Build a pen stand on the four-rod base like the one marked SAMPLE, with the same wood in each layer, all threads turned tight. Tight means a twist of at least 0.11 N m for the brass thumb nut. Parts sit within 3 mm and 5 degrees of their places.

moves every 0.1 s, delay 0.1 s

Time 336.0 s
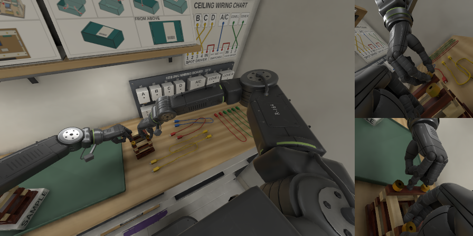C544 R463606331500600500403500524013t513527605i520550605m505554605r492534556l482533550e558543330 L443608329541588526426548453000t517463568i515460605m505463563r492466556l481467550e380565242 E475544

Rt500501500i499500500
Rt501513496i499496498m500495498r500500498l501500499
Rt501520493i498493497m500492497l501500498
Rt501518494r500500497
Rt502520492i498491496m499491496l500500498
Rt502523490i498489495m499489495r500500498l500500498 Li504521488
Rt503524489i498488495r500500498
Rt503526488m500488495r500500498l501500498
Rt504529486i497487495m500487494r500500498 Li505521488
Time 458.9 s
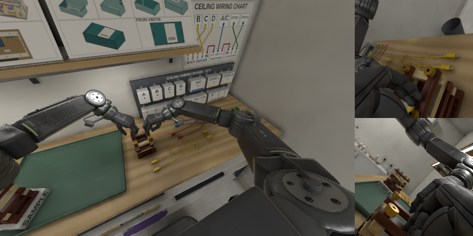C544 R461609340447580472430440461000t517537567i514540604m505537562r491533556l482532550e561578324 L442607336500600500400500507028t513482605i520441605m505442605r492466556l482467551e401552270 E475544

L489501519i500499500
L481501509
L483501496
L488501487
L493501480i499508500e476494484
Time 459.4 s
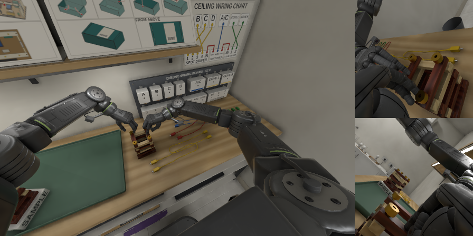C544 R461609339447580472430440461000t517537567i514540605m505537562r491533556l482532550e560578324 L438607341500600500400500507033t513482605i520432606m505440605r492466556l482467551e407554274 E475544

L495501478i499511499
L501501480i499512499
L508501485m501509499
L515501499i500499500m501511499
L518501513
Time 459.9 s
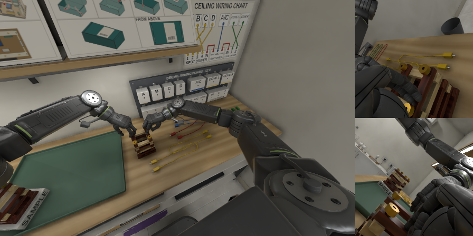C544 R461609339447580472430440461000t517537567i514540604m505537562r491533556l482532550e561578324 L439606334500600500400500507028t513482605i520444605m505438605r492466556l482467551e399552269 E475544

L512501523m500501500
L501501526m500498500
L489501519i500499500
L482501509
L483500496
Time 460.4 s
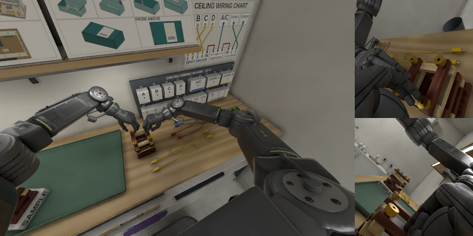C544 R461609339447580472430440461000t517537567i515540604m505537562r491533556l482532550e560578324 L440606341500600500400500507029t513482605i520440605m506440605r492466556l482467551e407554274 E475544

L488500487e481494486
Ri506475485 L492501481i500507500
L495501478i500511499
L501502479i500512499
L508501485i500508499m501509499
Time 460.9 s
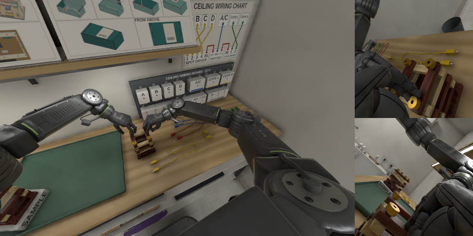C544 R461609339447580471430440461000t517537567i514541605m505537562r491533556l482532550e560578324 L437607336500600500400500507034t513482605i520439605m504431607r492466556l482467551e401553270 E475544

Ri506474485 L515501499i501500500m501511498
L519501513i500497501
Ri505477486 L512501523m500500499
L501501526i500498500m500498500
Ri505477486 L488501519
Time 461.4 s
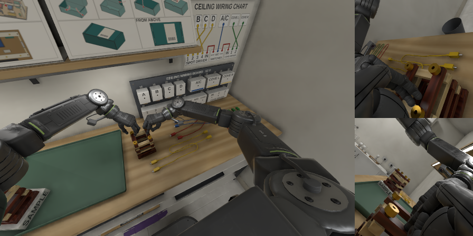C544 R461609339447580472430440461000t517537567i515539604m505537562r491533556l482532550e560578324 L442607338500600500400500507028t513482605i520440606m506442604r492466556l482467551e403553272 E475544

Ri505477487 L481501509
L483500496
Ri505477487 L488501487i499503500e482495489
Ri505478487 L493501481i499508499
L495501478i499511499
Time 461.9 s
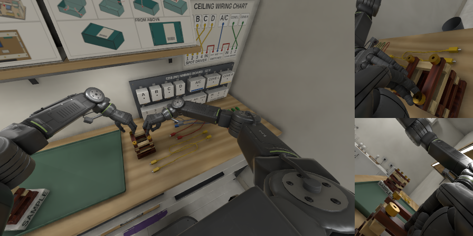C544 R461609339447580471430440461000t517537567i514541605m505537562r491533556l482532550e560578324 L438607339500600500400500507033t513482605i520431606m505440605r492466556l482467551e405554273 E475544

Ri505477487 L501501479i499513498m501501500
L507501483i499510499
L511501499i500501500m501509499
Ri505475486 L513501515i501497501m500507499
L511501518i501496501m500502500
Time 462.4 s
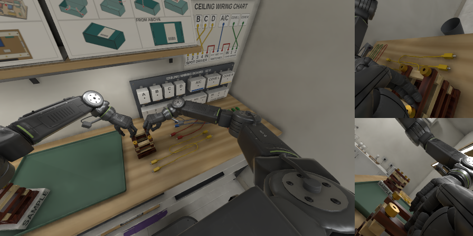C544 R462609340447580472430440461000t517537567i514540605m505537562r491533556l482532550e561578324 L440607335500600500400500507027t513482605i519444605m505440605r492466556l482467551e399552269 E475544

Lm500499500
hold
hold
hold
Ri505476486
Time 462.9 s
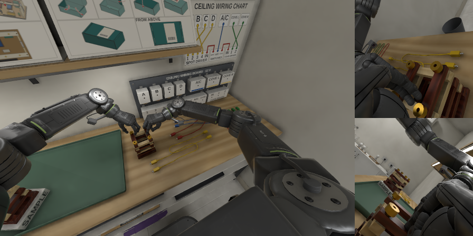C544 R461609339447580472430440461000t517537567i514540605m505537562r491533556l482532550e560578324 L442607338500600500400500507029t513482605i520440606m505440605r492466556l482467551e404553272 E475544

L499501504
L498501510
L493501513
L486501510
L483501502
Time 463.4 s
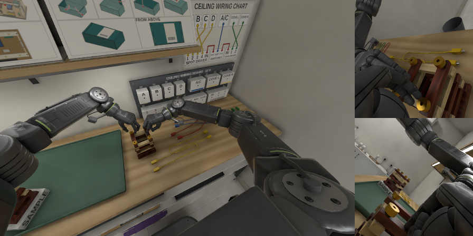C544 R461609339447580472430440461000t517537567i514541605m505537562r491533556l482532550e560578324 L441607341500600500400500507029t513482605i520440606m505440605r492466556l482467551e406554274 E475544

L486501491
L490501483i499505499e478493484
L493501478i500509499e475494482
Ri506474485 L498501478i500512498e479494485
L506501480i499513498m502502499
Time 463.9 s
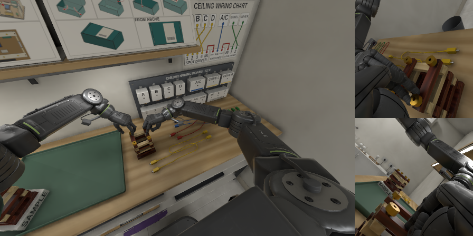C544 R461609339447580471430440461000t517537567i514542605m505537562r491533556l482532550e560578323 L437607337500600501400500506034t513482605i521434606m502436606r492466556l482467551e402553270 E475544

L512501489i499509498m503508499
Ri506473484 L517500505i500499500m502509498
L515501519i500496501m501503499
L507501526m501500500
L495501523m500498501
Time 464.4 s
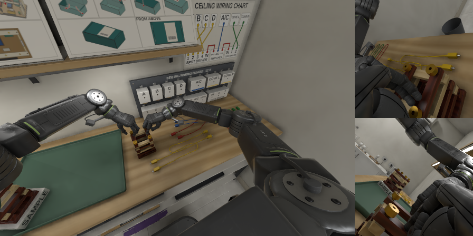C544 R461608339447580472430440461000t517537567i515540604m505537562r491533556l482532550e561578324 L442606337500600500400500507028t513482605i520441605m506442605r492466556l482467551e402552271 E475544

Ri505476485 L484501514
L481500503
L486500491
L491501483
L493501478i501509499e475495482
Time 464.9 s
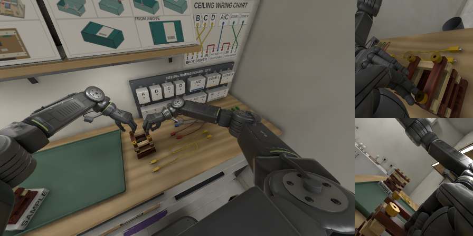C544 R461608339447580471430440461000t517537567i514542605m505537562r491533556l482532550e560578324 L438606340500600500400500507033t513482605i519432606m506440606r492466556l482467551e405554273 E475544

L498501479i501511499e479494483
L505501480i500513499m501500500e485493487
R499514499501500498500 L511501489499501500500i499513498m503500499e497498498
L514501505i498511498e513502510
Ri506472484 L512501515i499507498m503500499e520503516
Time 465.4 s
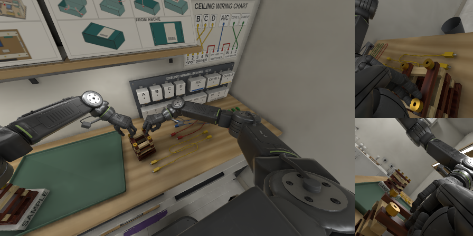C544 R461609339447580471430440461000t517537567i514543606m505537562r491533556l482532550e561578324 L440607334500600501400500506028t513482605i520443605m504439605r492466556l482467551e399552268 E475544

Ri506472484 L508501515i499501500m501500500
Li500499500
Li500496501
R500515501 Li500495501m499500500
Ri507471483 Li500496501
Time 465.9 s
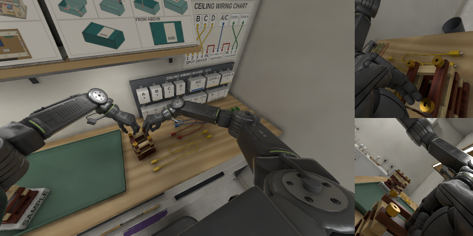C544 R461609339447580471430440461000t517537567i514543605m505537562r491533556l482532550e560578324 L442607338500600500400500507028t513482605i520443605m506440605r492466556l482467551e404552272 E475544

hold
hold
L501501502
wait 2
L500501502
hold
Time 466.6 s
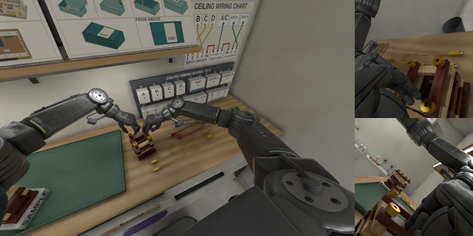C544 R461609339447580471430440461000t517537567i514543605m505537562r491533556l482532550e560578324 L442607339500600500400500507029t513482605i520440605m505440605r492466556l482467551e404552273 E475544

hold
L500501501500495500500
L500501501500491500500
L499501500500485500500
L499501500500481500500
L499501499500478500500
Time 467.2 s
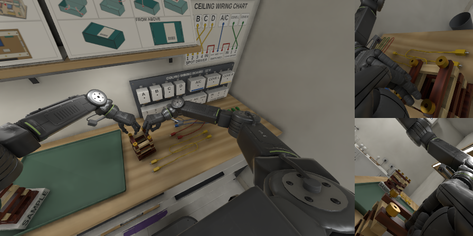C544 R461609339447580471430440461000t517537567i514543605m505537562r491533556l482532550e560578324 L442607338500600500400500496029t513482605i520440605m505440605r492466556l482467551e402552271 E475544

L500500499500477499500
L500500499500477499500
L500500499500477499500e486489487
L499501499500477500500
L500501499500477500500
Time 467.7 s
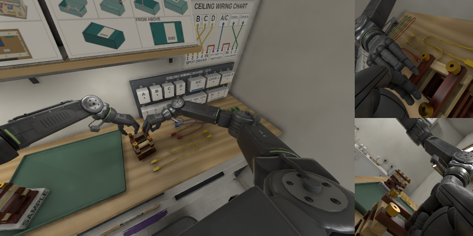C544 R461609339447580471430440461000t517537567i514543605m505537562r491533556l482532550e560578324 L442607338500600500407500464029t513482605i520440605m505440605r492466556l482467551e395550265 E475544

L500501499500477499500
L500501499500477500500
L500501500500477500500e497478494
L499501500500477500500
L499500499500477499500
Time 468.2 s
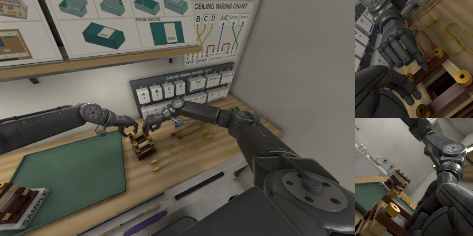C544 R461609339447580471430440461000t517537567i514543605m505537562r491533556l482532550e560578324 L442607337499600500424500435029t513482605i520440605m505440605r492466556l482467551e391543261 E475544

L499500499500477499500
L500500499500477500500
L500501499499477500500e511470502
L500501499499477500500e510476502
L500501499499477500500e506486501
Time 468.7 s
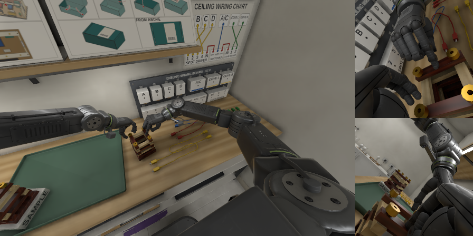C544 R461609339447580471430440461000t517537567i514543605m505537562r491533556l482532550e560578324 L441607336500600500449500414029t513482605i520440605m505440605r492466556l482467551e394531260 E475544

L500500500500480500500
L500500500500484500500e499501499
L500500501500490500500
hold
L500501502500498500500
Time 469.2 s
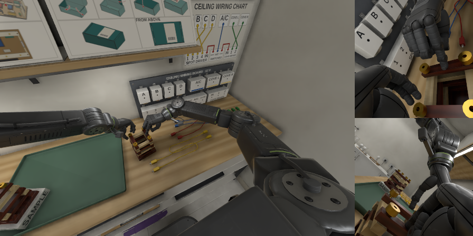C544 R461609339447580471430440461000t517537567i514543605m505537562r491533556l482532550e560578324 L441607335499600500470500405029t513482605i520440605m505440605r492466556l482467551e395528261 E475544

hold
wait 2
L501501502
L501501502500500499500e498505500
Le497505499
L500501502
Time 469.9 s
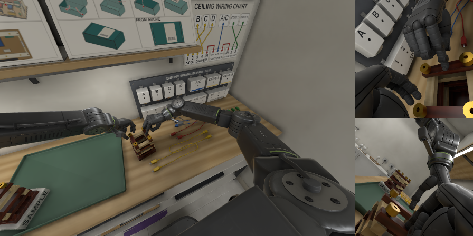C544 R461609339447580471430440461000t517537567i514543605m505537562r491533556l482532550e560578324 L441607335500600500471500404029t513482605i520440605m505440605r492466556l482467551e394529261 E475544

hold
hold
Lt500496500i500503500m500502500
Lt500494500i500505500m500504500
Li500505500m500504500
Lt500495500i500506500m500504500
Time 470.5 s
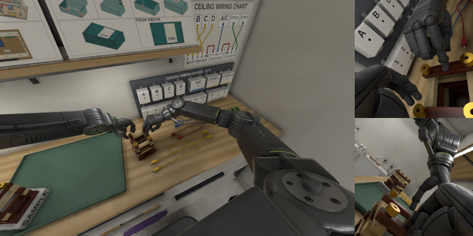C544 R461609339447580471430440461000t517537567i514543605m505537562r491533556l482532550e560578324 L442607335500600500471500404024t513479605i520442605m505441605r492466556l482467551e394530260 E475544

Lt500496500i500506500m500504500
Lt500495500i500506500m500504500
Lt500500499i500506500m500504501
Lt500501500m500504501
Li500501499m500505500
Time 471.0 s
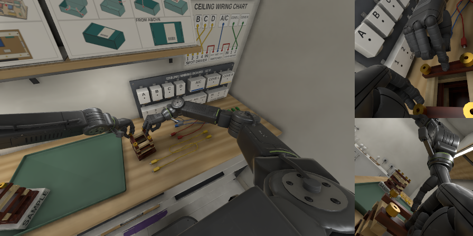C544 R461609339447580471430440461000t517537567i514543605m505537562r491533556l482532550e560578324 L442607335500600500471500404013t513475605i520450606m505447605r492466556l482467551e394530260 E475544

Lm500506499
Lt500497499i500504499m500502499
Lt501484495i498510497m500507496r500500498l500500498
Lt502475490i497515495m500511494l501500498
Lt503473489i497515494m499513493r500500497
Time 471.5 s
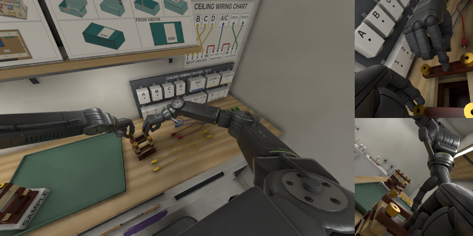C544 R461609339447580471430440461000t517537567i514543605m505537562r491533556l482532550e560578324 L442607336500600500471500404010t513474604i520452606m505451605r492466555l482467550e394530260 E475544

Ll501500498
Lt502474488i496515493m499513493r500500498
Lt503471486i494516493m500514493r500500498l500500498
Lt504468483i494518491m500515491r500500498l500500498
Lt504467482i495520490r500500498
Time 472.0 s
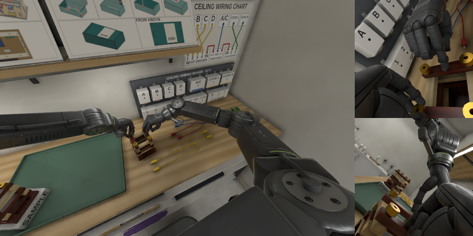C544 R461609339447580471430440461000t517537567i514543605m505537562r491533556l482532550e560578324 L442607335500600500471500404006t513472604i521453606m502454604r492467552l483467547e394530260 E475544

Lt504467482r500500498l500500498
Li493522489m499514492r500500498
Lt501466482r500499498l500499498
hold
hold
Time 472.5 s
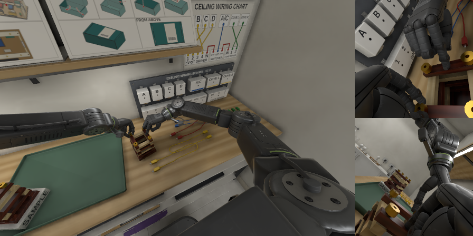C544 R461609339447580471430440461000t517537567i514542605m505537562r491533556l482532550e560578324 L441607336500600500471500404007t515472604i522452606m504453604r492466549l482467544e394530260 E475544

hold
L502501501499506500500t501467482r499499499l500499499
L502501502499515500500
L502501502499526500500
L502501502500536500500
L501501502500543500500
